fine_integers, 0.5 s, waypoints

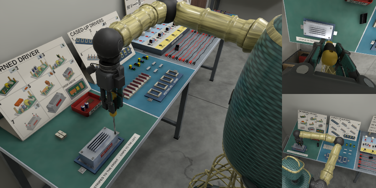R 561 178 212, 0 0 -100, -14 -99 0, 31. Base. Camera 197 647 726, 37 -69 -62, -87 -49 3
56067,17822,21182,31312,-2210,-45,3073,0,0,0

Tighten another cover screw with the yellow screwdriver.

56131,17838,20908,26061,-17483,-61,2548,2,1,2
